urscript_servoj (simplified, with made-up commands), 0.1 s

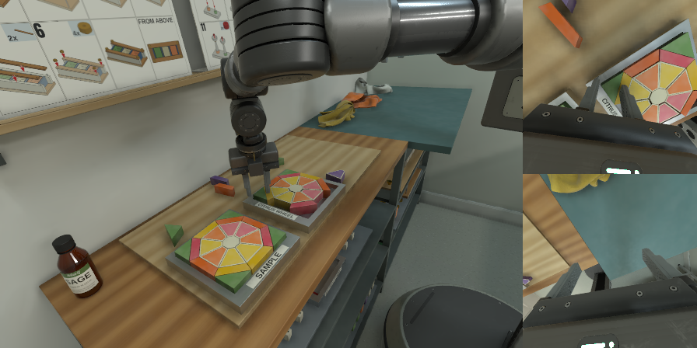R joints 127 27 -121 96 -75 31 154, 546 -252 274, 0 0 -100, 0 -100 0, 110. L joints 103 68 -120 101 -62 3 -90, 478 485 58, 13 -11 -99, -53 -85 3, 37. Torso joints 730. Base. Camera -9 827 420, 71 -52 -47, -63 -77 -10
right: servoj([2.2185, 0.4738, -2.1138, 1.6681, -1.3015, 0.5445, 2.6819])
right: rq_move(0)
left: servoj([1.8027, 1.1913, -2.0933, 1.7668, -1.0839, 0.0500, -1.5652])
left: rq_move(170)
set_torso([0.730])
set_base([0.000, 0.000, 0.0000])

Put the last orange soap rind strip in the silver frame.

left: servoj([1.8071, 1.1937, -2.0916, 1.7720, -1.0895, 0.0500, -1.5625])
left: rq_move(147)
set_base([0.000, 0.000, -0.0003])
